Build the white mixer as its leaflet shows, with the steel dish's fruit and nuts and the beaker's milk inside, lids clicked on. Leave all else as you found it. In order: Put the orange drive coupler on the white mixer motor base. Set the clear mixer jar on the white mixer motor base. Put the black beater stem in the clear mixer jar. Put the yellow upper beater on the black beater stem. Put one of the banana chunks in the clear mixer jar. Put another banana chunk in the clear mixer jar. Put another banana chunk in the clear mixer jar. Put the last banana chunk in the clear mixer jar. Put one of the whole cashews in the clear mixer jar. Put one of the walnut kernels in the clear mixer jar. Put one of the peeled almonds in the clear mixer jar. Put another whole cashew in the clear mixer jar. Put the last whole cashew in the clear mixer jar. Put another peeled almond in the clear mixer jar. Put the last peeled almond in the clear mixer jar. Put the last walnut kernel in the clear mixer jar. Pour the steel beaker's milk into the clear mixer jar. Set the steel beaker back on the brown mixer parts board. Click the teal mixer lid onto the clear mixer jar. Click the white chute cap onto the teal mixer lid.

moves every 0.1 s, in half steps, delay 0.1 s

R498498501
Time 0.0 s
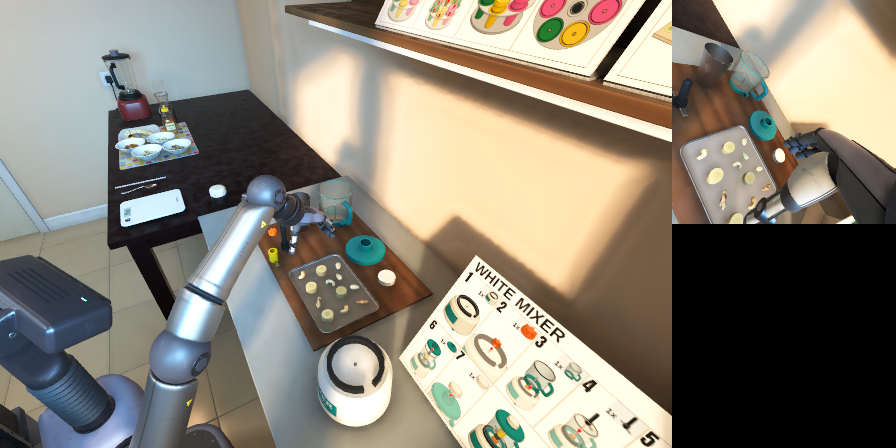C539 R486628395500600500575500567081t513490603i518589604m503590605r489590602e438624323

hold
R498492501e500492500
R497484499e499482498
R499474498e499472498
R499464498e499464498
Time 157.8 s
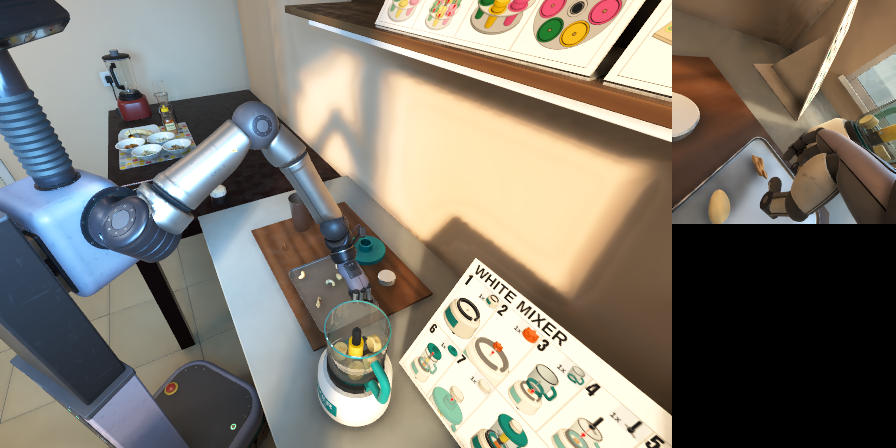C539 R515672387500600500550500413016t514520590i514559592m505536562r492534555e461565408

R506508504500498500500
R513518507
R515530509
R513536507500498500500
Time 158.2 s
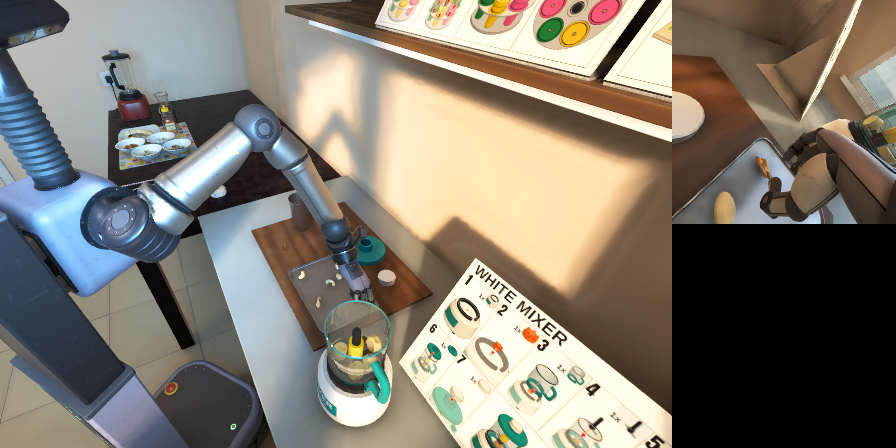C539 R516674388500600500551500414016t514520590i514559592m505536562r492534555e462566408

R508536505
R502530502
hold
R498508500
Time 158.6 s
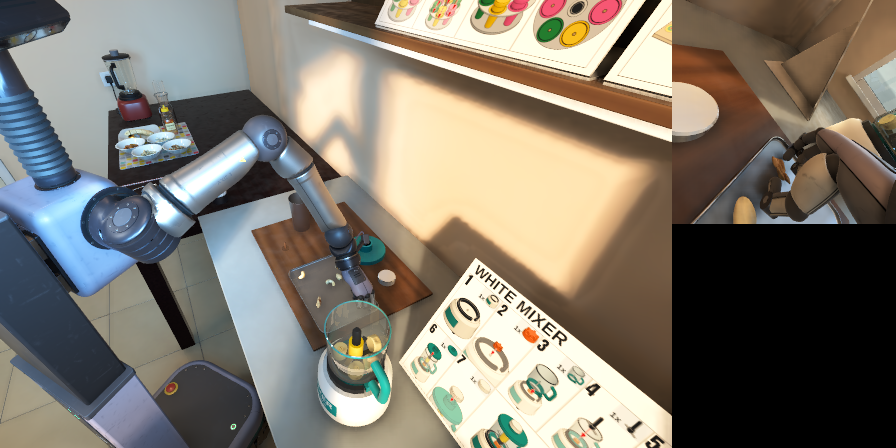C539 R518680389500600500551500414016t514520590i514559591m505536562r492534555e465572409

hold
hold
R498502500500498500500t500504500i500497501
R498502500500496500500t500505500i500496501
Ri500496501
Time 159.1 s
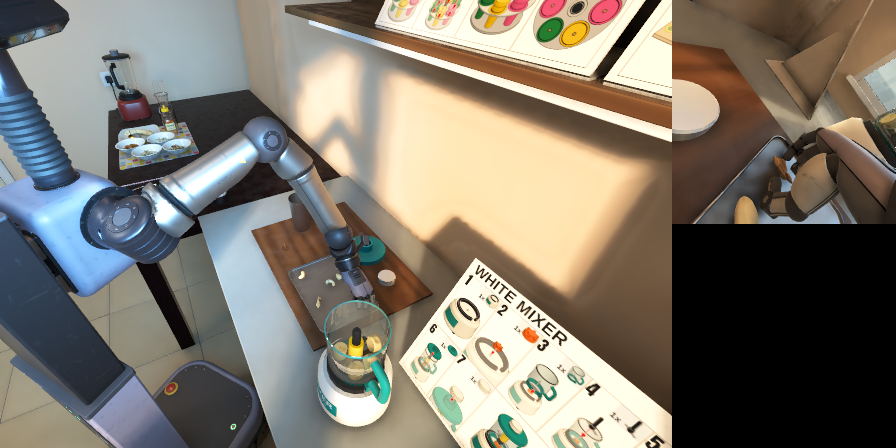C539 R518680389500600500551500414015t514520590i514558591m505536562r492534555e465573409

R498502502500496500500i500496501
R498502502500496500500t500502500i500496501
R498502502500496500500i500496501
Rt500502500i500496501
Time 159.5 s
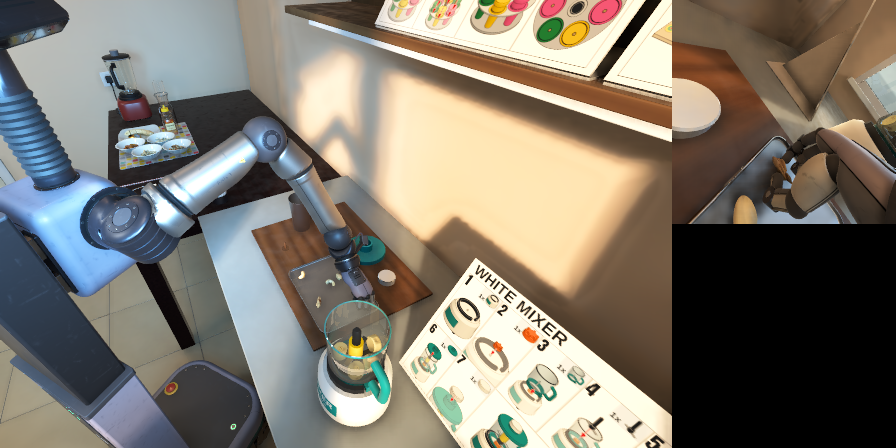C539 R518680389500600500554500416007t514525590i515552591m506536562r492534555e465573410

Rt500503501i500496501
Ri500496501
Rt500503500i500496501
Rt500500499i500499499
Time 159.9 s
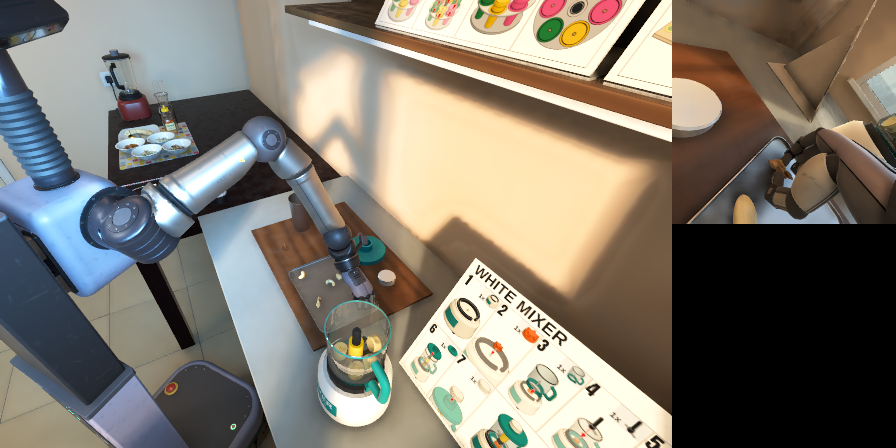C539 R518680389500600500554500416003t514527591i515548592m506536562r492534555e464573410

R498502500t501502498i501498498m500500499r500500499
Rt501505497i501496497m500500497r500500497
R498494500t501504498
R498480500i500496499m500500497
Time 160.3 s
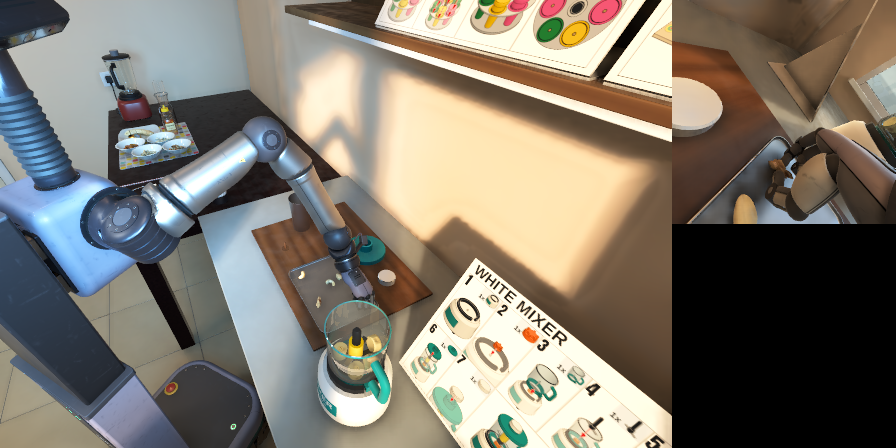C539 R518680389500600500554500416002t514528589i516547590m506536561r492534554e464573410

R498462496500502500500i500497500m500500497r500500498
R497442490502506500500r500500498e489452483
R496424478500514500500t500504499m500500497r500500498
R495406465500520500500i500496498r500500498
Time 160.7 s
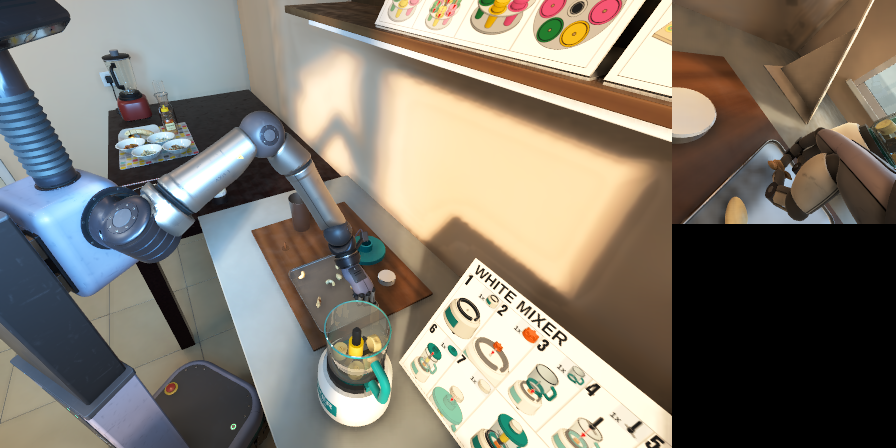C539 R518674388500600500553500415001t515528589i516547591m506537557r492534551e463566407

R495392457500528500500i501496498m500500498r500501498
R496382448500534500500m500501498
R495378441500540500500e476420430
R493376439500542500500r500501499e471428433
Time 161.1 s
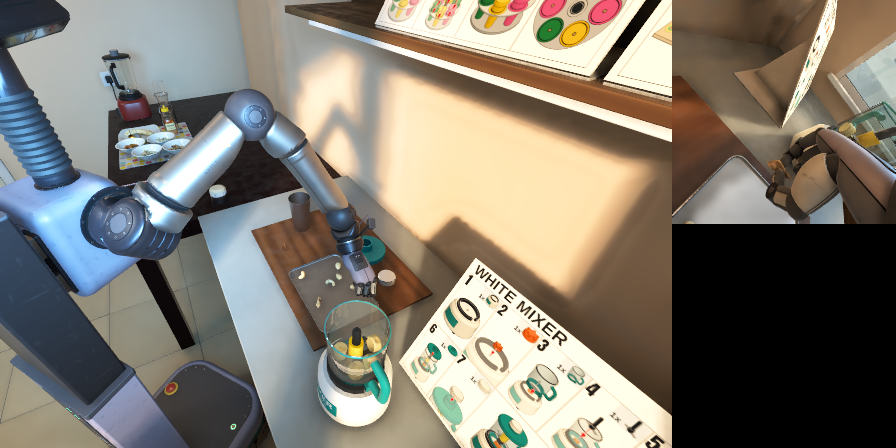C539 R517656381500600500539500408001t514528590i516546591m506537554r492535549e460552397

R493376437500544502500t501504499e469438437
R493378433500546502500e469446439
R494382425500548502500e473454442
R493386419500548500500e474462446
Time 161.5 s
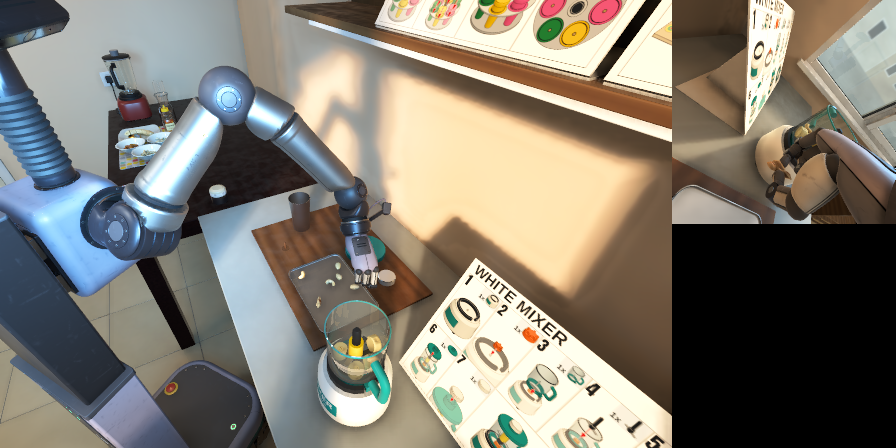C539 R517636370500600501514501401001t514528590i516546591m506538553r492536548e455542386

R491396409500546500500e480470448
R492412397498542500500
R491436387498540502500
R492466377498536502500
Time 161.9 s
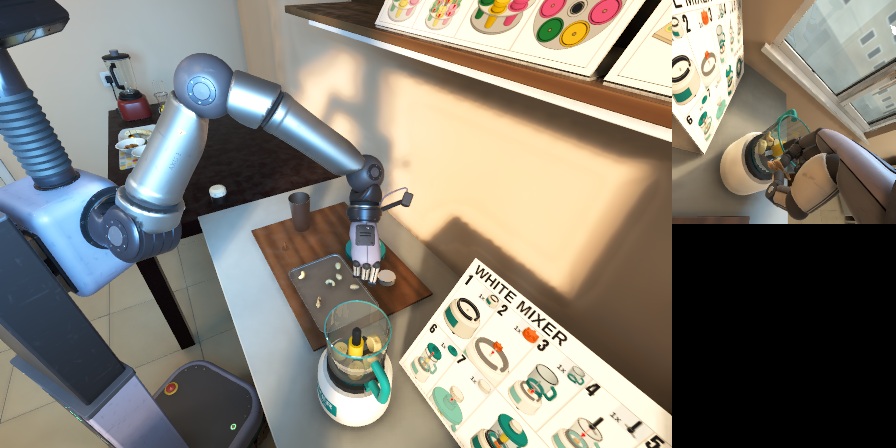C539 R516621357500600501491501400001t515528591i516546591m506538553r492536548e452538380

R493494383500530500500
R494520401500524500500e527516462
R494544431498516500500
R495568461
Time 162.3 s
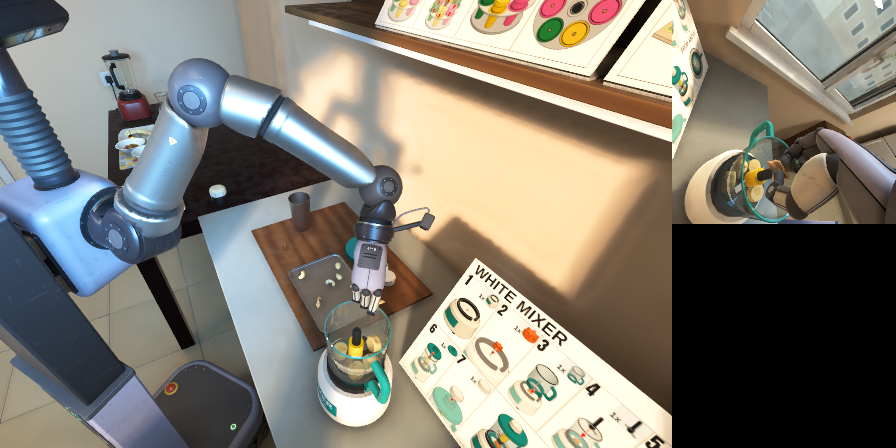C539 R515619336500600501471501404001t515528591i516546591m506538553r492536548e456539370

R497576486
R498572496
R498554500
R498532502
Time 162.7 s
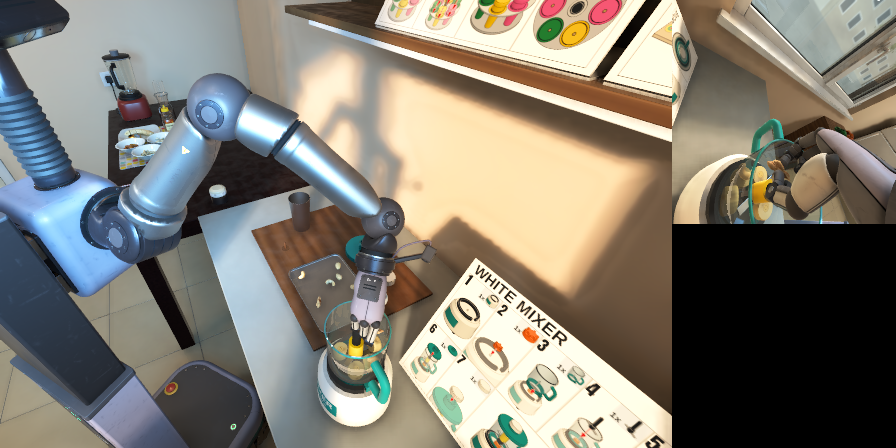C539 R515629333499600500469500405001t515528591i516546591m506538553r492536548e460543369

hold
hold
hold
hold
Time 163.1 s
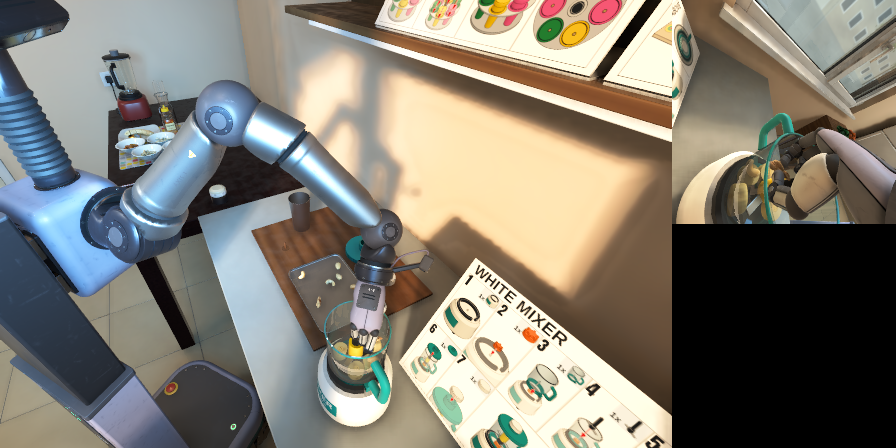C539 R515634333500600500469500405001t515528591i516546591m506538553r492536548e462544369

hold
Ri500498499
R498492500t500501500i500499500
R498474500t500499500i500501500e490490503
R498450502t500498500i500502500e480482502
R496428504t500492500i499510500m500499503r500499502e470474504
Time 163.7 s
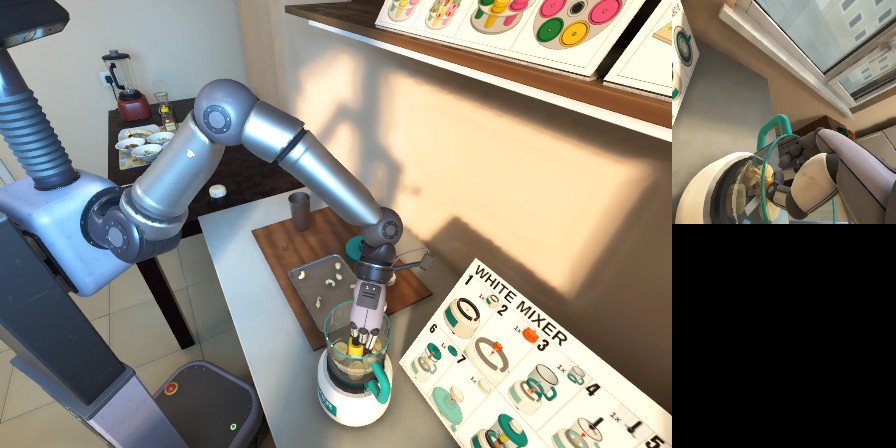C539 R515630333500600500469500405002t514527591i516547591m506538553r492536548e460543370

R491420511t500492501i499512501m500499506r500499504e462468503
R477430530500496500500i499509501m500499506r500499505e453466512
R461450555500492500500t500498499m500500505r500499505e446464526
R443478584500486500500m500500503e438466541
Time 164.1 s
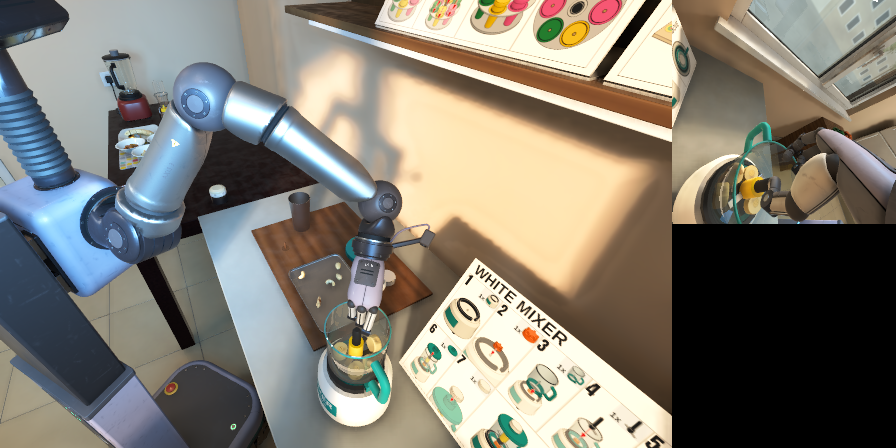C539 R512619337500600500471500404015t514520591i515558592m506536560r492534553e453537372

R435500605500482500500e438470551
R438524617500480500500m500500501r500500501e451482556
R452544620500478500500i499501500e471496558
R472564620500476500500e495512560
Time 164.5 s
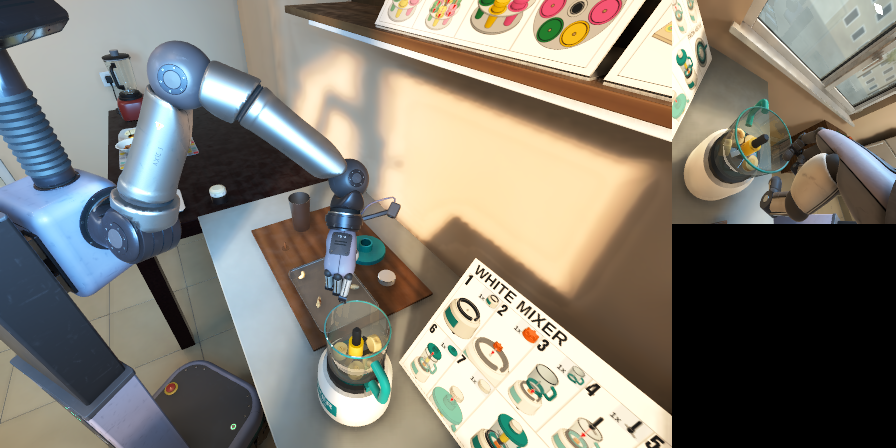C539 R503620352501600500480500402015t514520590i515558592m506536562r492534555e445534378

R489578615502474500500e515526561
R501588612502474502500e534536551
R511592607502474502500e549544538
R518596604502474500500e562552527
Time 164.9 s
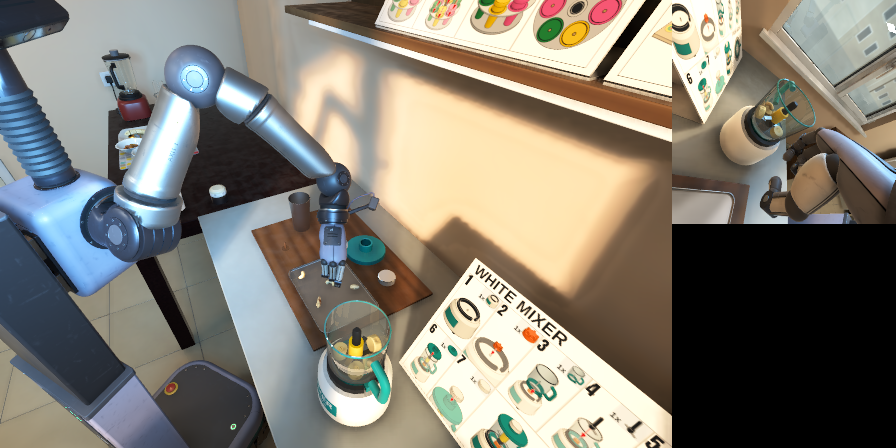C539 R502633371500600499494499400015t514520590i514559592m506536562r492534555e446537389

R524598600502474498500e568560522
R524598596502476498500e566570527
R525598592502478498500
R523594584502482500500
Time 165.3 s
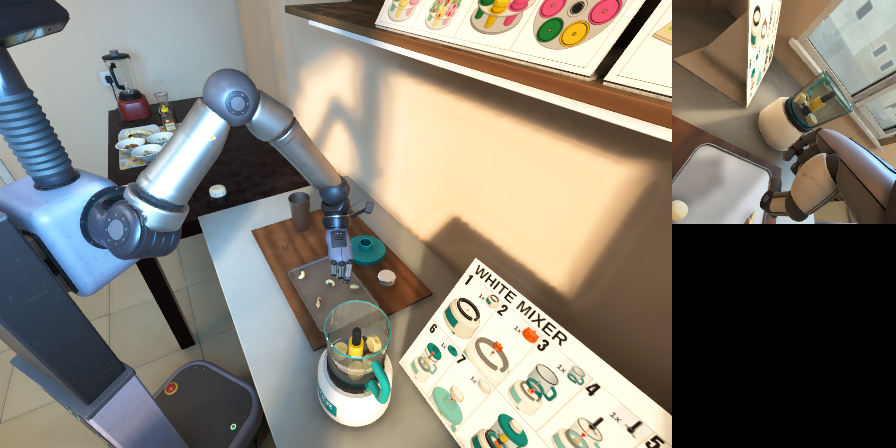C539 R506652390500600500510500401015t514520590i514559592m506536562r492534555e459550395

R520588572502484500500
R516578555500488500500
R511568541500492498500
R504554524
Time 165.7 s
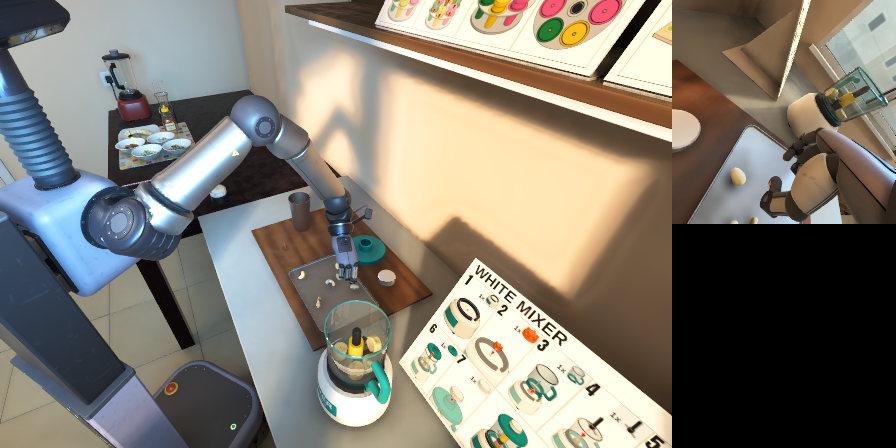C539 R510666400500600500518500402015t514520590i514559592m506536562r492534555e464562402

R501540512502498498500
R500524504
R498514500
hold
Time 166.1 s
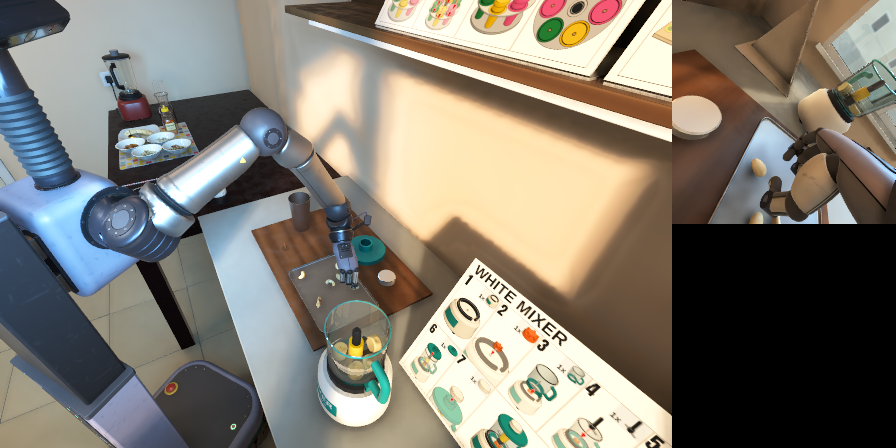C539 R510671402500600500519500402015t514520590i514559592m506536562r492534555e466566404

R498500500
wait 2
R506508500500502500500
R512520503500504500500
R514532503498506502500
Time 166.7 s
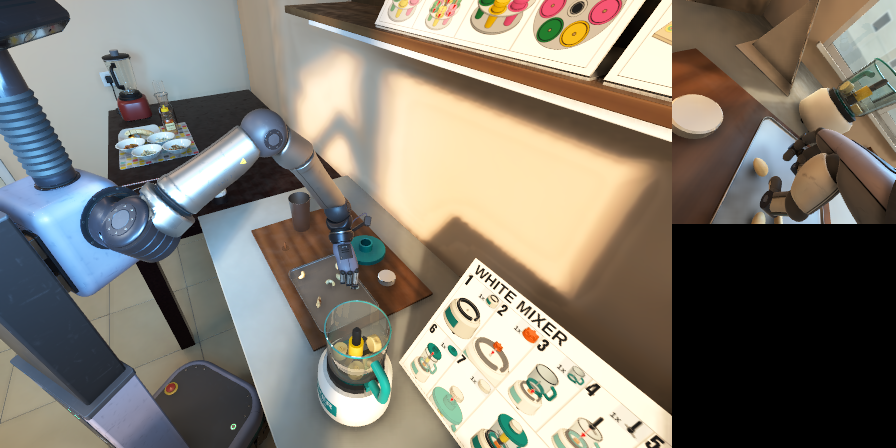C539 R511672402501600500518500402015t514520590i514559592m506536562r492534555e467569404

R512538503
R506536500
R502528500500502500500e514528495
R498516500
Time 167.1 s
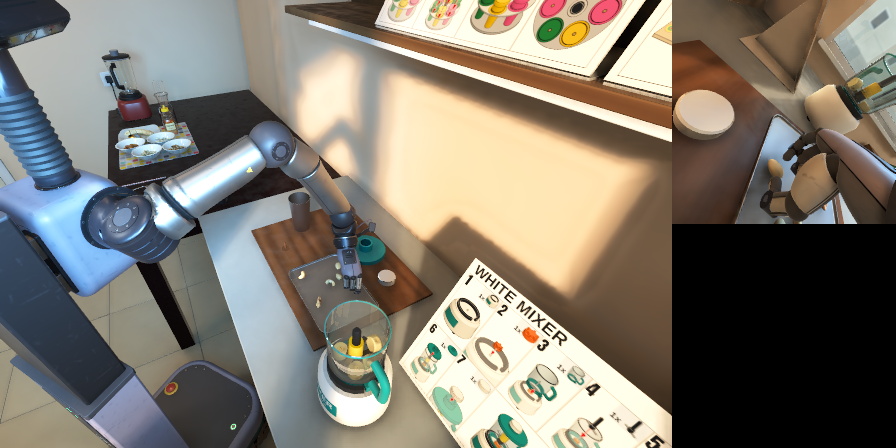C539 R513679402499600499516499401015t514520590i514559592m506536562r492534555e469575405

hold
hold
R498502500
hold
hold
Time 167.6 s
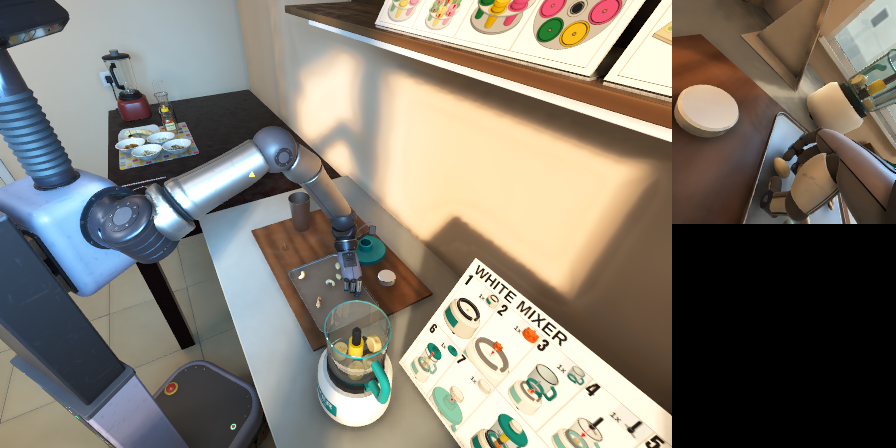C539 R513680402500600499515499401015t514520590i514559591m506536562r492534555e470576404

Rt500504501i500496501
R498502500500496500500
R498502502t500504500i500495500
R498502502502494500500i500495501
Rt500502500
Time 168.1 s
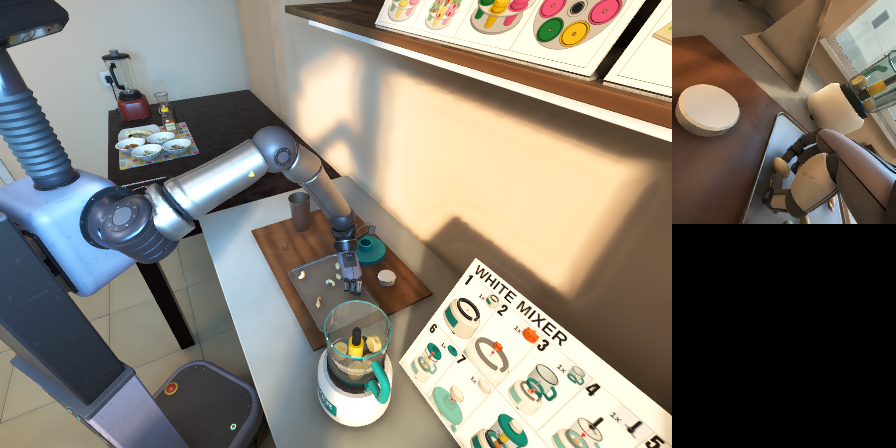C539 R513680402500600499517499401008t515524590i515553591m506536562r492534555e470575404

R498502500500496500500t500502500i500496501
Rt500498500i500500501
R498502502500498500500t500501499i500498499
Rt501504498i501496498m500500498r500500498
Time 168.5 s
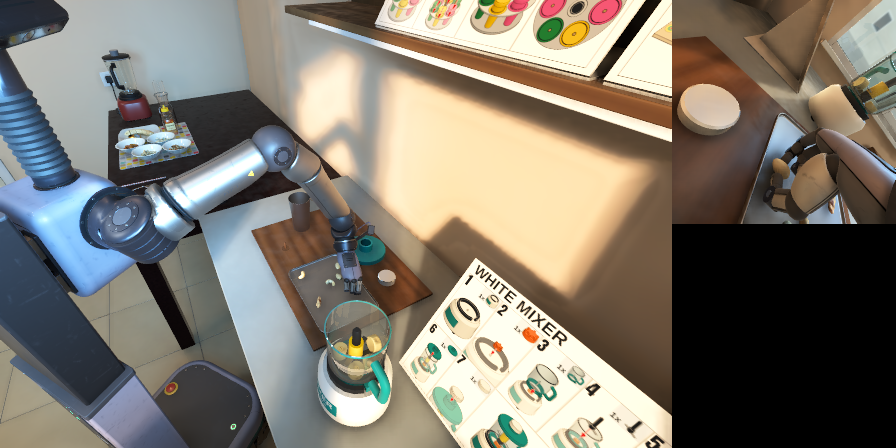C539 R513680402500600499519499402007t514524590i515551591m506536562r492534555e470575404

Rt501506498i501495498m500500497
Rr500500497
Rt501506498i501495498m500500497
R498492500t500505499i500495499r500500498
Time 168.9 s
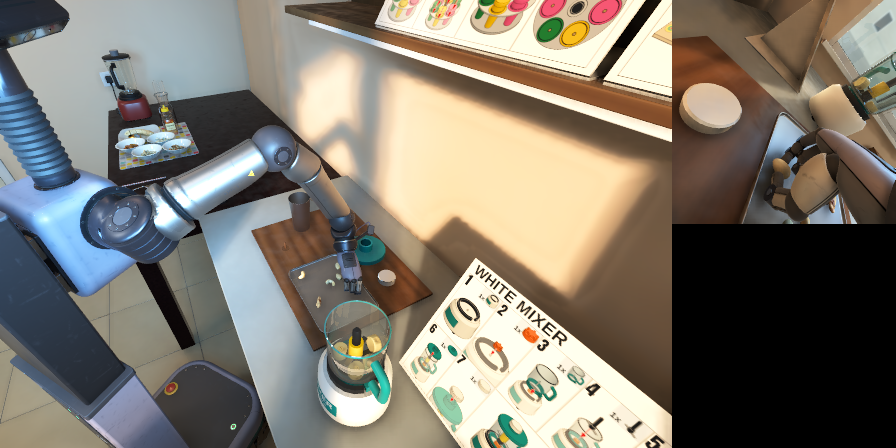C539 R513680402500600500519500402005t515526590i515550590m506536559r492534553e470575404

R498480500t500504499i500496499m500500497r500500498
R496460498t500503499i500497500r500500498
R495438494500502500500m500500498r500500498
R489418485500506500500i500499500m500501499r500501499
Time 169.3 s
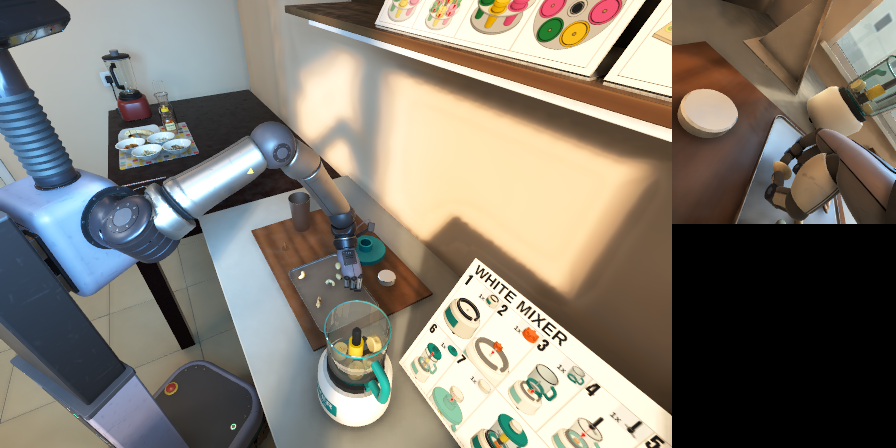C539 R513675402500600500519500402003t515527590i515549591m506536556r492534550e469571403

R482402472500508500500i500498500m500501500e477418466
R471392458500512500500m500500501r500501501e467408457
R463386443500514500500
R456386430498514500500t501503500i501497499
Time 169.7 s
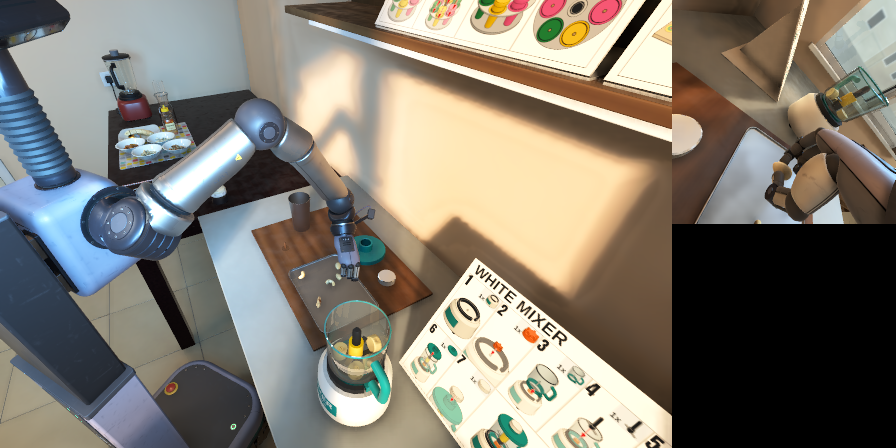C539 R509658396500600500513500401003t514527590i515549592m506537556r492535550e464556396

R450390420498516500500t501504499
R445398411498516500500i501496498r500500499e440414429
R441402407500518500500t500505498m500501499e432420428
R440406405500518502500i500496498r500500498e426428428
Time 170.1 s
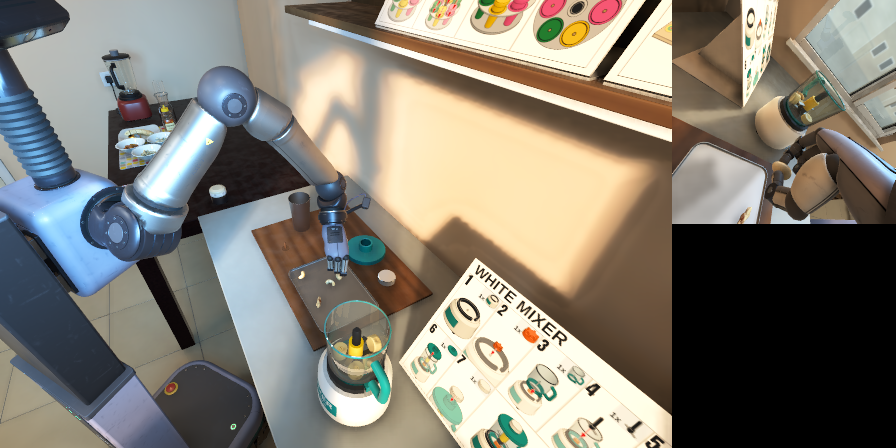C539 R501641382501600500504500400003t515527590i516548591m506537556r492535550e454541384

R440408405500520502500e419436431
R444408403498520502500m500500499e410446450
R450408402498520502500e399454480
R462406401498520500500e403466508
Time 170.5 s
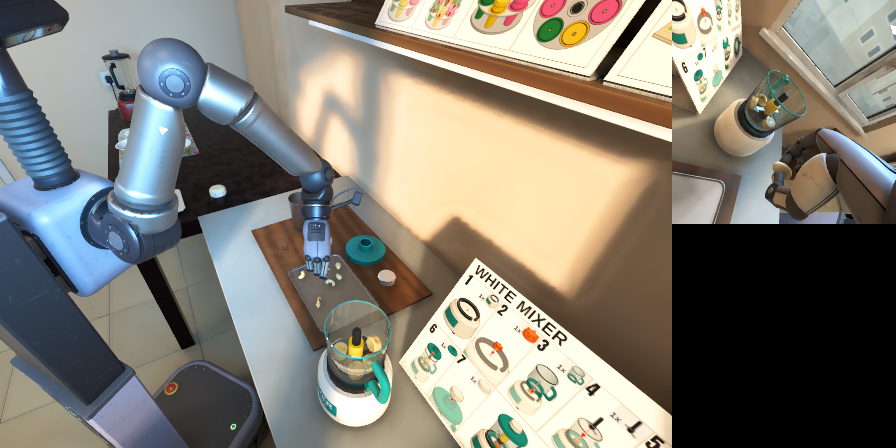C539 R492626366500600500493500400003t514527590i515548591m506538555r492535548e439531375

R476406398498518500500e418476519
R500410400498518500500e453488514
R528418404500516500500e492498497
R561434411500516500500e536510497
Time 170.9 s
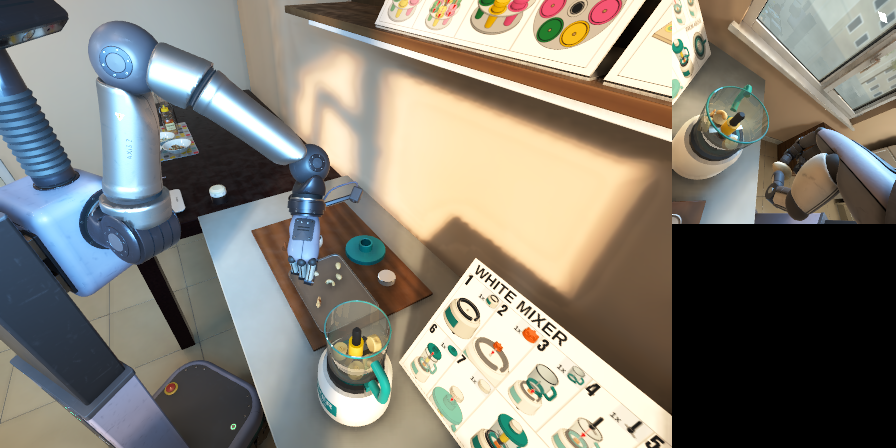C539 R490611350500600500483500401003t514527590i515548591m506537554r492535548e429528376

R589450421498516500500e574522498
R602476434498516500500e597534494
R601506446498514500500
R584542457498512500500
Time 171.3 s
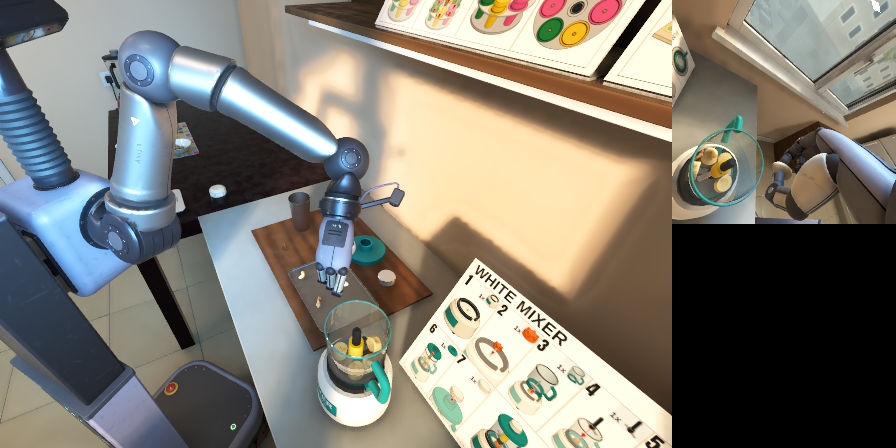C539 R504605339499600501475500403003t514527590i515548591m506537554r492535548e438530375

R563578467498510498500
R540602479498508498500
R519616491
R506606498
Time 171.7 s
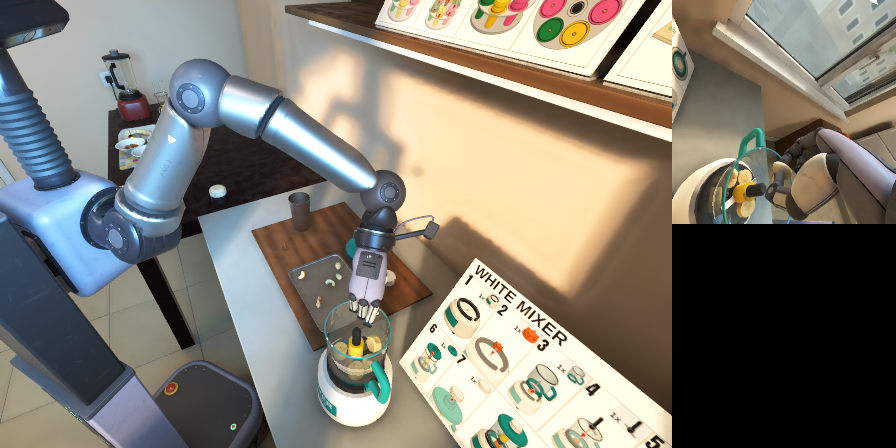C539 R515621333499600500469500405003t514527590i515548591m506537554r492535548e457540371

R500588502
R498560502
R498534502
hold
